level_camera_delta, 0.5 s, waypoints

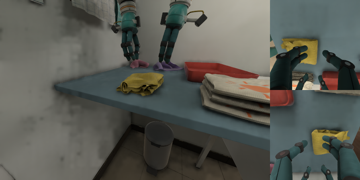R 116 20 362, -13 99 6, -40 1 -92, 40, tips 0 -29 146, 12 28 147, -12 28 147. L -5 17 417, 13 99 -6, 41 0 91, 40, tips 0 29 145, 12 -28 146, -12 -28 146. Base. Head 17 23. Camera 123, 0 39 92, 100 0 0

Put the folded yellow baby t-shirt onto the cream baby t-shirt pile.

R492516505495500503491t500506499i500495499m500495499 L506517499495500502491t500494499i500505499m500505499 B500500500
